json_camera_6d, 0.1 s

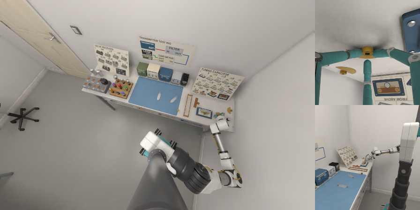R 660 109 1121, 42 -19 89, -43 -91 0, 17, tips 0 -18 199, 14 10 199, -10 5 197. Base. Camera 1103, -1 -36 -93
{"arm": {"position": [0.660, 0.109, 1.121], "rotation": [-0.802, 0.378, 0.462, -0.425, -0.905, 0.003], "gripper": 0.017, "thumb": [0.000, -0.018, 0.199], "index": [0.014, 0.010, 0.199], "middle": [-0.010, 0.005, 0.197]}, "base": [0.000, 0.000, 0.000]}

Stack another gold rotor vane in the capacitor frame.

{"arm": {"position": [0.660, 0.105, 1.110], "rotation": [-0.802, 0.378, 0.462, -0.425, -0.905, 0.003], "gripper": 0.003, "thumb": [0.000, -0.015, 0.198], "index": [0.011, 0.004, 0.198], "middle": [-0.010, 0.006, 0.198]}, "base": [0.000, 0.000, 0.000]}
